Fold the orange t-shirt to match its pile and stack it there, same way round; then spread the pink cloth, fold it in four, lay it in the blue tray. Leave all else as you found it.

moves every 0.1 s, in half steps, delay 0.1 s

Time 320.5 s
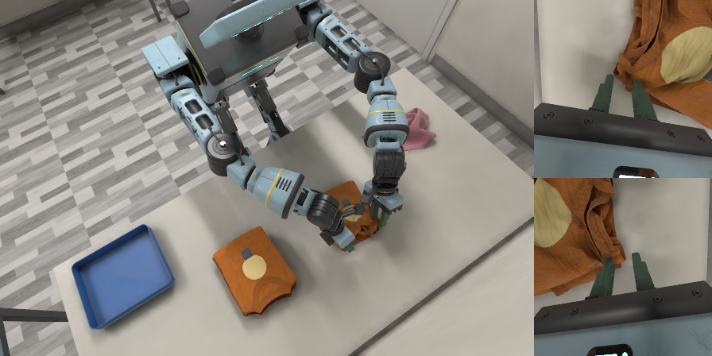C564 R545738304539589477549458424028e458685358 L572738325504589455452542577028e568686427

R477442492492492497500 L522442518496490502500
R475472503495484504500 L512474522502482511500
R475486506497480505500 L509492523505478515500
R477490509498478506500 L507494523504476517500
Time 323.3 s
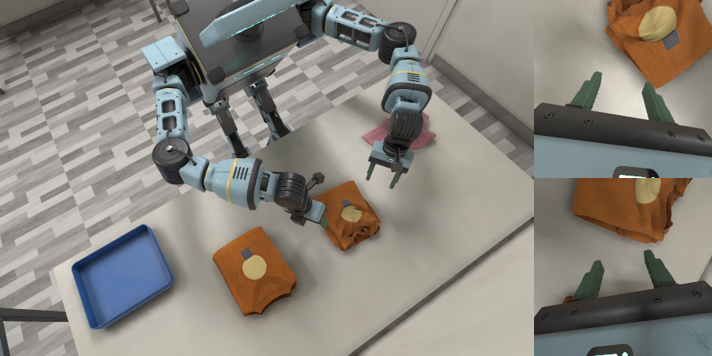C564 R520723320531595492583469453062e429672347 L573725353490594468411505544062e587677447

R507510533510526504500 L469506508502530494500e496492495
R506510535511526502500 L470506510503530492500e497494498
R508510536511524502500 L470506510501530491500e498502496
R506510535510526504500 L470508510502530494500e498504499
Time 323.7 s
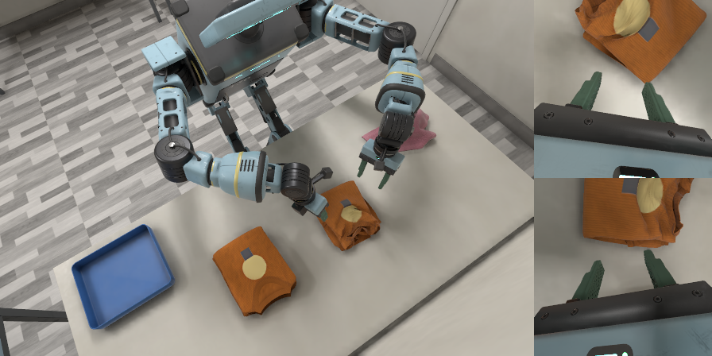C564 R522725328529596493572474435062e431670347 L566726355488595472423509563062e586676446

R508506536511526502500 L471504508502528494500
R506510535511526502500 L470508510502528494500
R506512535510526504500 L469508508502530494500
R509510534510524504500 L471508508500530493500
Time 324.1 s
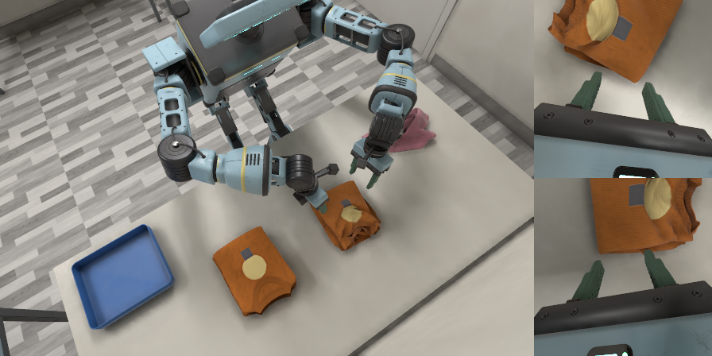C564 R523728335526596495558481421062e433670348 L559728357487596476440512579062e585677445

R508508531509522501500 L474508507500526493500
R503506518504514500500 L482504505502516497500
R500502507502504501500
L500500500500500500500
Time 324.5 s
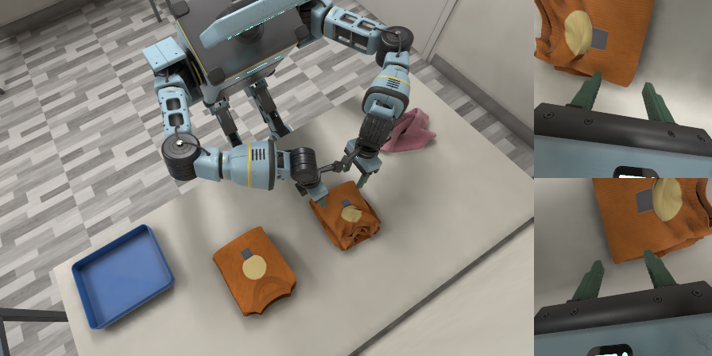C564 R525729342524597497545486412062e435670349 L554729359487597479456513589062e584677443

hold
R500502500 L503504499
R501516498 L504516498
R502534497 L504532498
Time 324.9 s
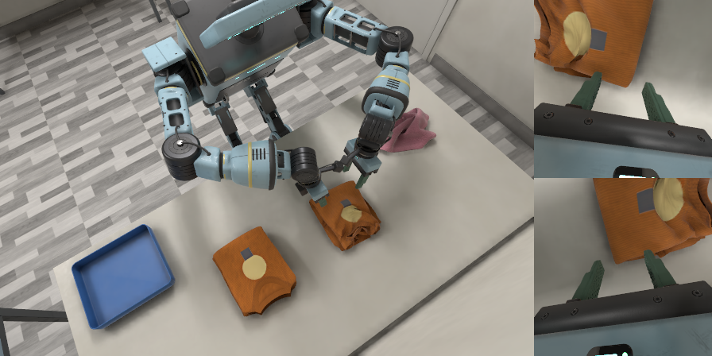C564 R525729342524597497545486412062e435670349 L554730359487597479456513589062e584678443

R504540498 L504540498e499512497
R504540498 L504538498
R504538498 L502536497
R504540498 L502538497
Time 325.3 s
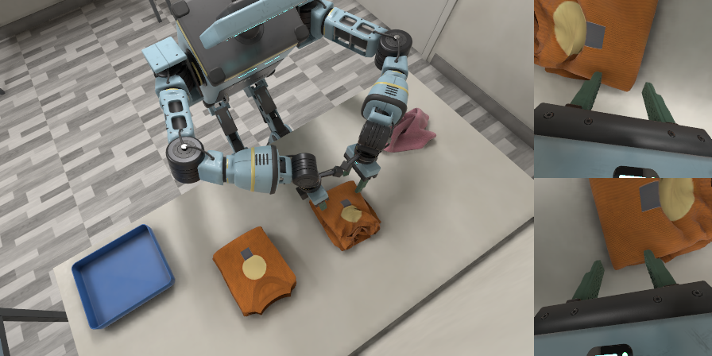C564 R526737341524597497545486412062e436674348 L555737358487597479456513589062e584681443

R504540498 L505540496
R502538497 L505538496
R501522498 L503522499
L500506500
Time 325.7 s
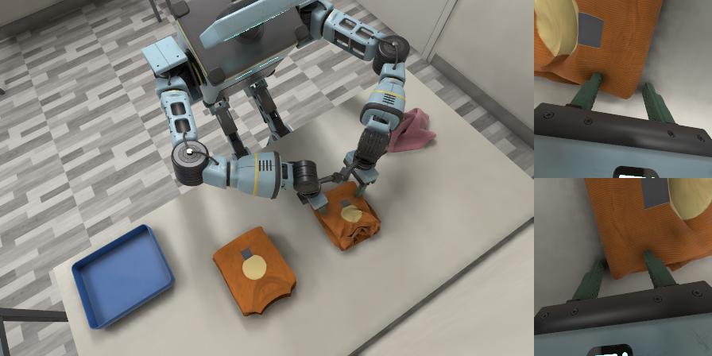C564 R526746341524597497545486412062e438679348 L556746357487597479456513589062e584685442

R500506500500502500500
hold
hold
R499506502500500500495 L499504502500500500495
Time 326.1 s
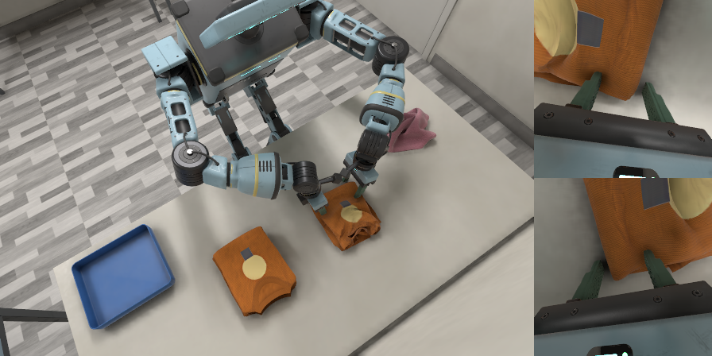C564 R526746341524597497544486411062e438679348 L556746357487597479456513589062e584686442

R500508504
R500506504500500500495 L498504503500500500495
R498506503500500500495
R498506503500500500495 L500504504500500500495
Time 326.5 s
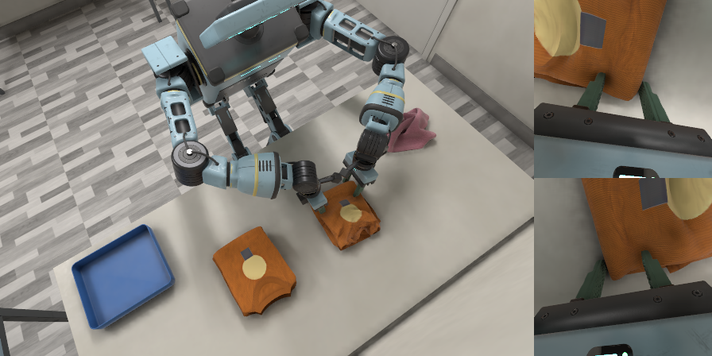C564 R526746341524597497545486412055e437679348 L555746357487597479456514589052e584686443

R497506505500500500495 L498504506
R497506505500500500495 L498504506500500500495
R497506505502500501495 L498504506
R497506505502500501495 L498504506502500501495
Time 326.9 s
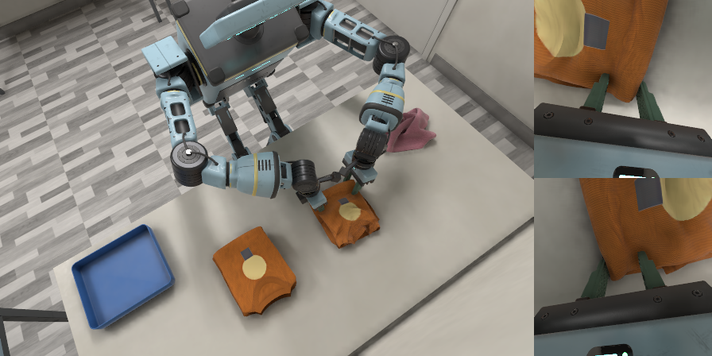C564 R526746342525597497545485412045e437679348 L555746358487597478456514589041e585686443

R497506505502500501495
R497506505502500501495 L498504503501500498495
R497506505502500501495 L497504505
R497506505502500501495 L497502505502500501495
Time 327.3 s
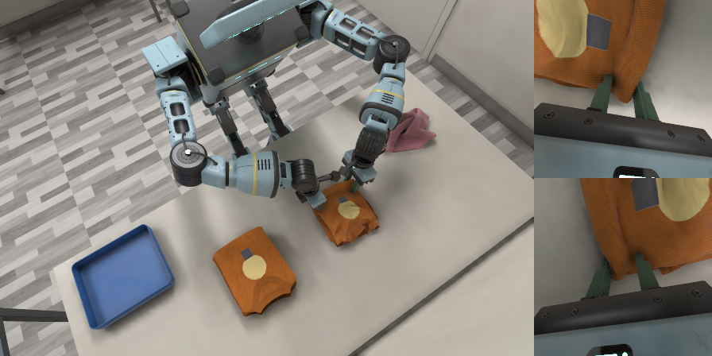C564 R526746342525597497545486412036e436679348 L555746359488597479456514589031e585686444

R497508505501500503495
R497508505501500503495 L501502503500500500495
R498508503502500501495
R497508501502500501495 L500502500500500500495
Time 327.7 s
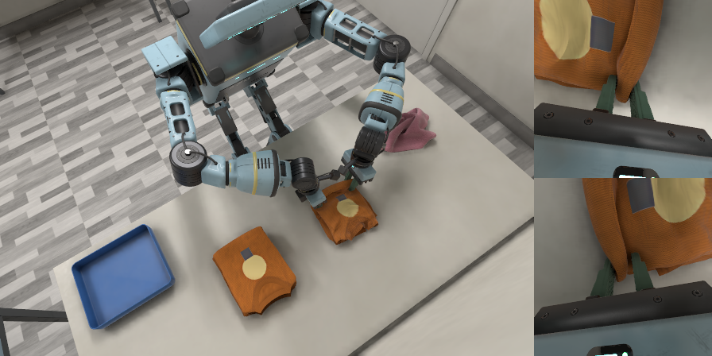C564 R525746343525597496545485412026e436679348 L554746360487597479456514589022e585686444

R497508501502500501495 L500502500
R496508502502502501495 L500502500502500501495
R496508502503502502495
L500504500500500500496
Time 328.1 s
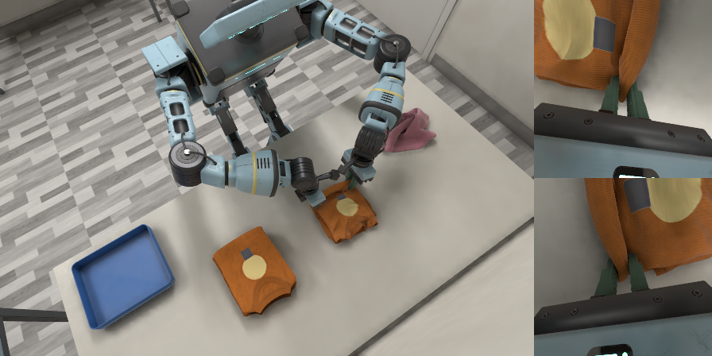C564 R525746343525597496544485412018e436679348 L554746360487597479456514589013e585686444

R499510502502500501495
Re502496501 L500504500501500498497
R499510502501500503496
hold
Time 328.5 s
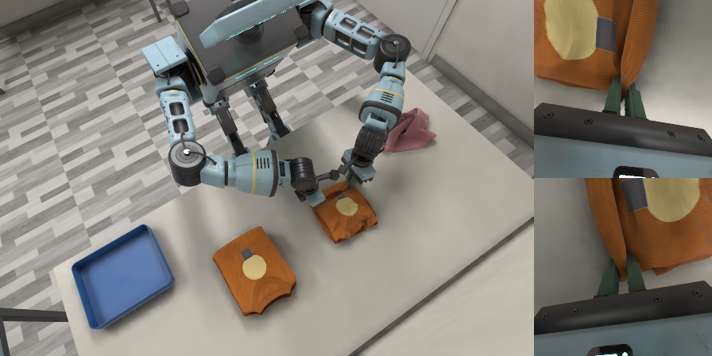C564 R525746343525597496544485411013e436678348 L554746360488597478456514589007e585686444

R497510501503500502497
L500504500502500501497
hold
hold
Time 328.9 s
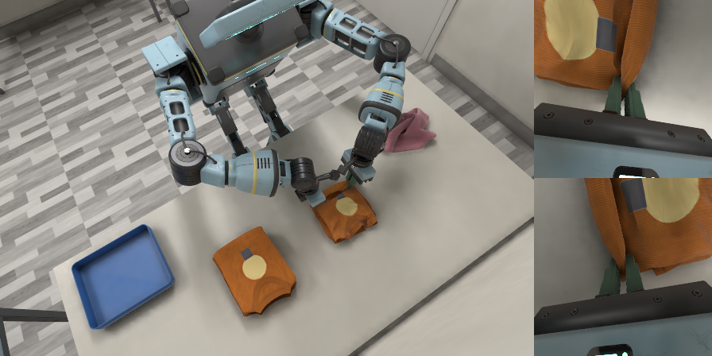C564 R525746343525597497544486411010e436678348 L554746360487597479456514589007e585686444

R501488498501500503495 L503480495
R503466492501500503495 L505458492
R505450489500500500500 L506446490e496468495
R506446487 L505446492
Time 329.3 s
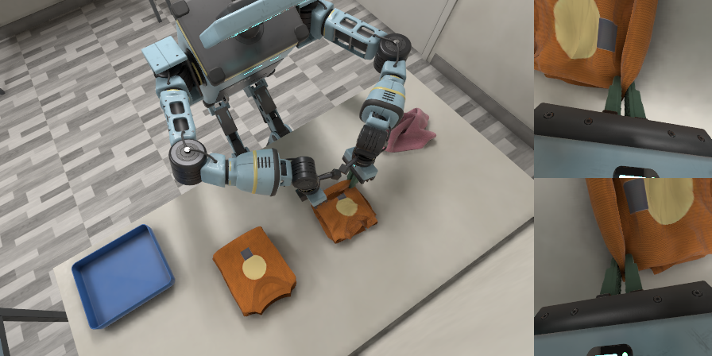C564 R526742342524597497544486411008e437676348 L555742359487597479456513589007e585684444

R507444485 L505446489498500499500
R509448486498498499500 L506448487
R510448485497496498500 L509450486497496498500
R510448480495494497500 L507448485495494497500
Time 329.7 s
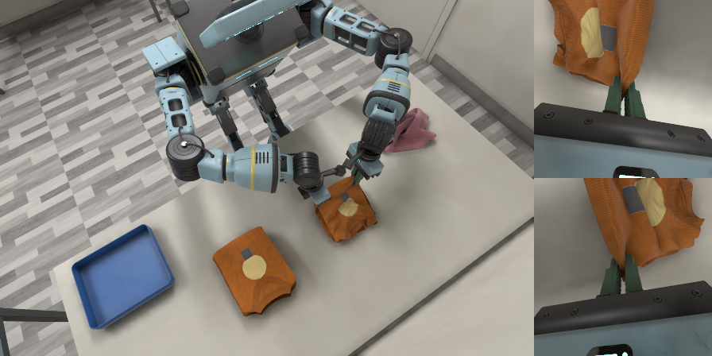C564 R527731339525597497545486412008e437671349 L556730357488597479456514589007e584678443

R510450480495494497500 L507450485493494496500
R510450480495496497500 L508450484493496496500e494468498
R510450480495496497500 L508450484495496497500
R510448480493494496500 L508448484495494497500
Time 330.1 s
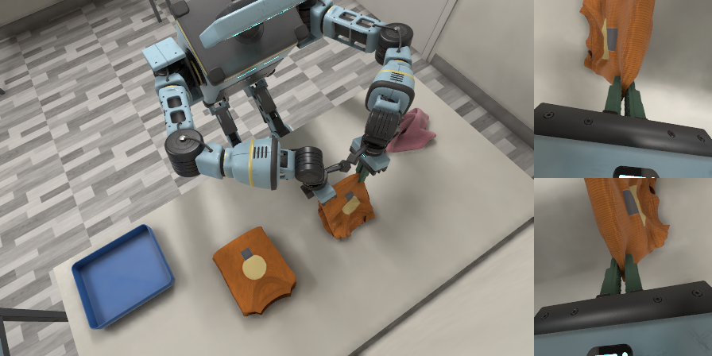C564 R529719335527596494548482414008e438667350 L558719354491596474453519586007e583672442

R510448480492494497500 L507448485494494498500
R509450482494494498500 L507448485494494498500
R508448484495494497500 L509448486495496497500
R507448485495496497500e505474510 L505448489495496497500
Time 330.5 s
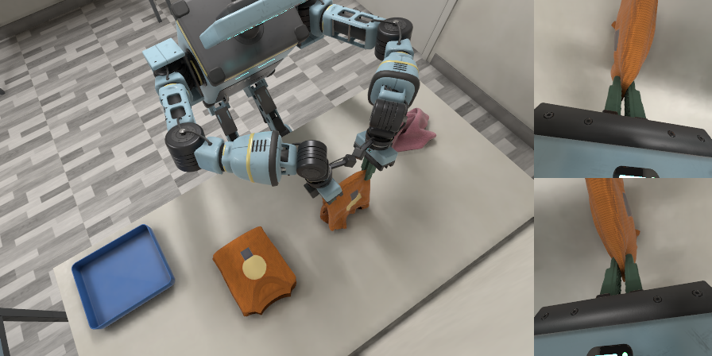C564 R531708331529595491551477417008e440663352 L559707350494595470449523583007e580667441

R502448489497498498500e505472510 L502446494
R502448494e507474511 L500446496498498499500
R500448496 L499446497
R497446498 L498446499
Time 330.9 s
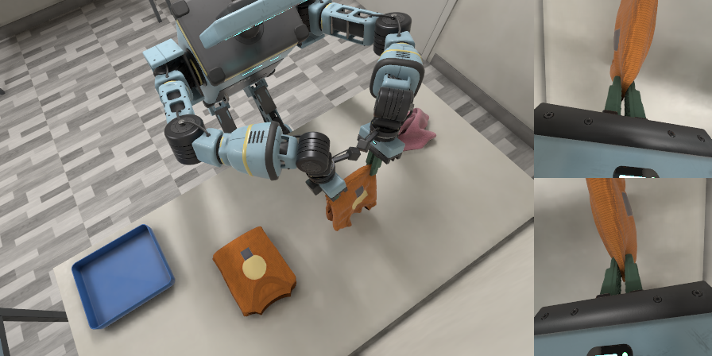C564 R532696329531595490552474419008e442657354 L560696349496595468448525582007e577661440

R496444500 L497446501
R497446501 L497446501e482468498
R498446499 L497446501
R497450498 L497450501
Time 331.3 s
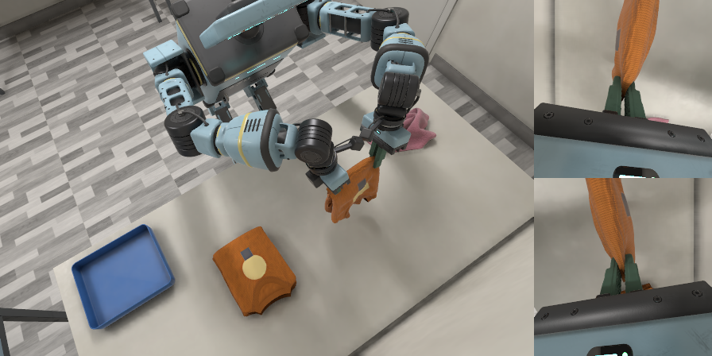C564 R531684329531595490552474419008e444652357 L559684349496595468448525582007e574655439

R498470499 L497470501
L500490500
R500500500
hold
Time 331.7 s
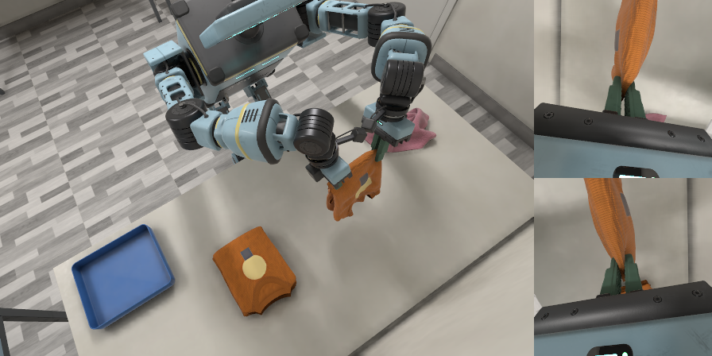C564 R531677329531595490552474418008e445649359 L559677349496595468448525582007e571652438

hold
hold
hold
hold
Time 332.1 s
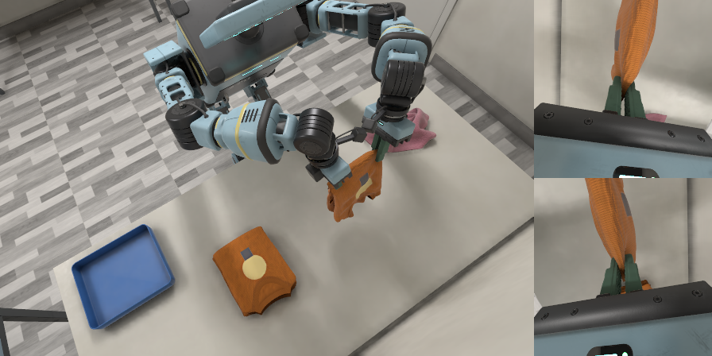C564 R531677329531595490552474418008e445649359 L559677349496595468448525582007e571652438

L500500500
hold
hold
hold
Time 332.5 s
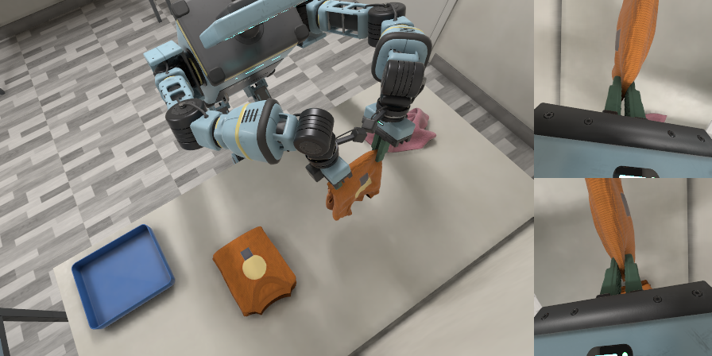C564 R531677329531595490552474418008e445649359 L559677349496595468448525582007e571652438

hold
hold
hold
hold
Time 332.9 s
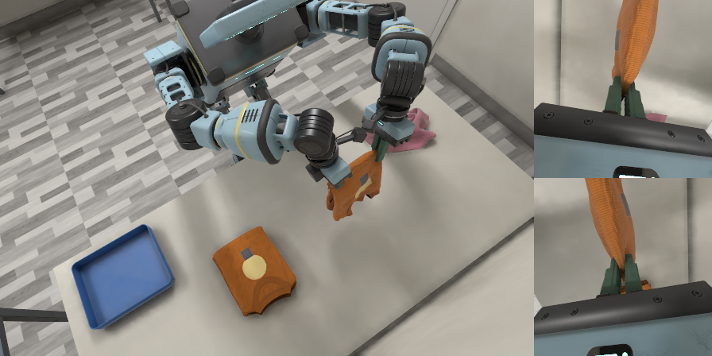C564 R531677329531595490552474418008e445649359 L559677349496595468448525582007e571652438

hold
hold
B500497500
B500493500
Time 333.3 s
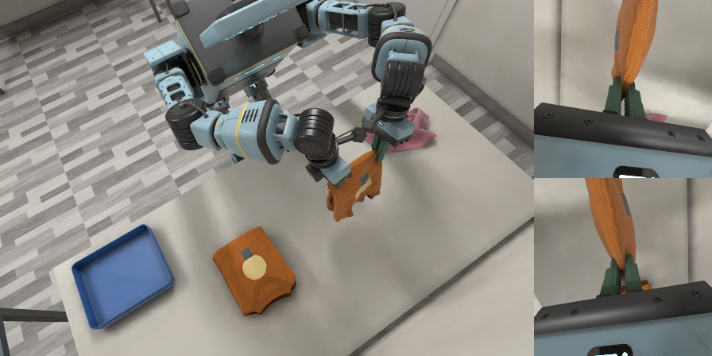C564 R531677329531595490552474418008e445649359 L559677349496595468448525582007e571652438

B500489500
B500486500
B500482501
B500479501
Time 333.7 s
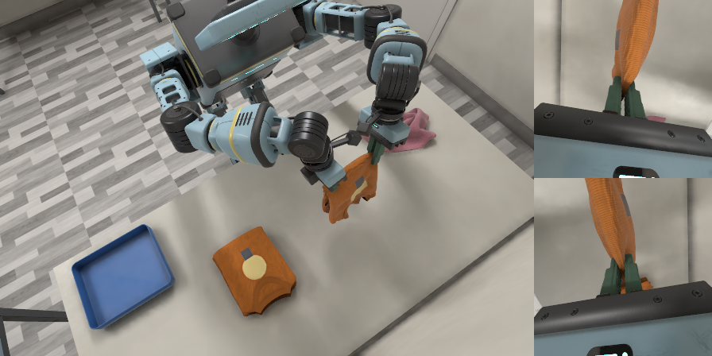C564 R527677327531595490552474418008e441649357 L555677346496595468448525582007e567652435

B500476500
B500473500
B500471500
B500469501
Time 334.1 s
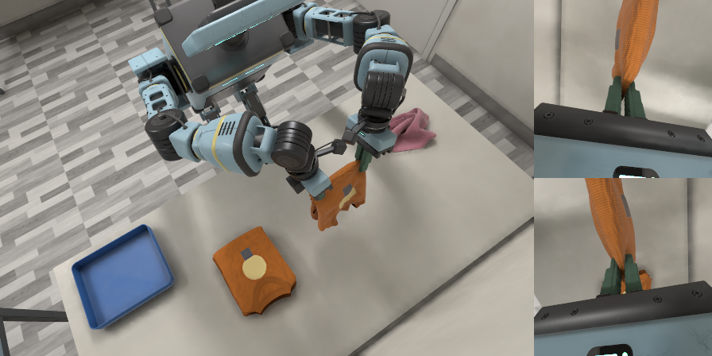C564 R519677321531595490552474419008e433649351 L547677341496595468448525582007e559652430

B500467501
B500465501
B500464500
B500463500
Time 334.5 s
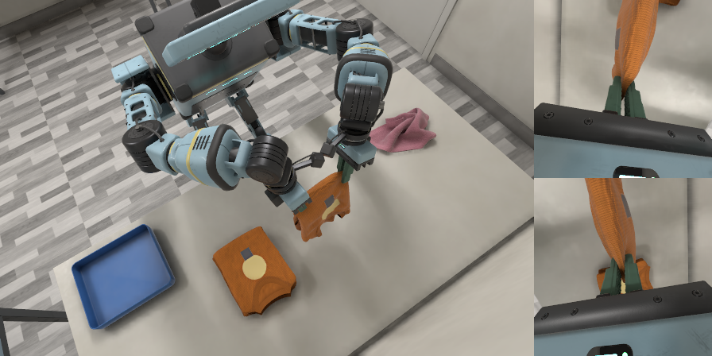C564 R507677314531595490552474419008e421649343 L535677333496595468448525581007e546652423

B500462500
B500462501
B500462501
B500462501
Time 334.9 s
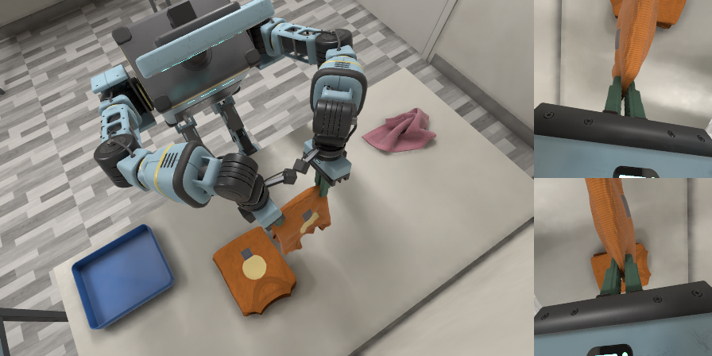C564 R493677304531595490552474419008e407649334 L520677324496595468448525581007e532652414

B500464500
B500465500
B500467500
B500468501
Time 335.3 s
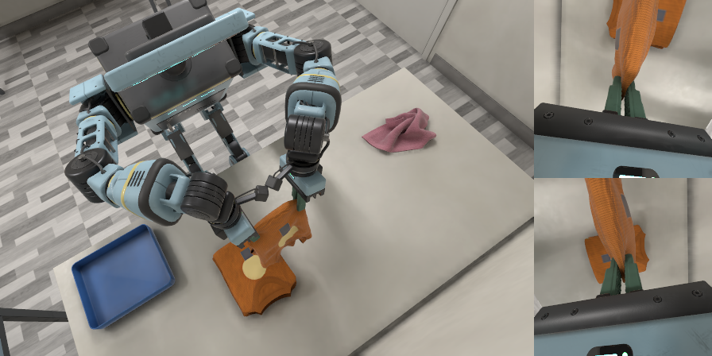C564 R479677296531595490552474419008e393649325 L507677316496595468448525581007e519652405

B500471501
B500473500
B500476500
B500479500
